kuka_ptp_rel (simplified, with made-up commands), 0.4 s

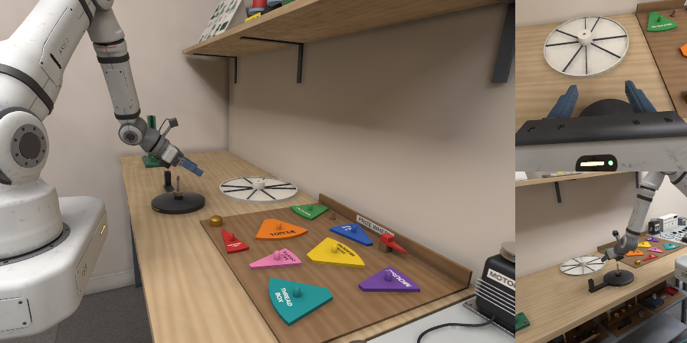R joints -70 38 120 -101 47 -26, 393 445 115, 81 11 -58, 13 -99 0, 74. Torso joints 511. Camera 315 -546 374, 27 93 -26, 96 -27 3

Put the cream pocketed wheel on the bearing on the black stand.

PTP_REL {A1 11.52, A2 5.33, A3 -8.39, A4 -22.18, A5 -9.02, A6 1.70}
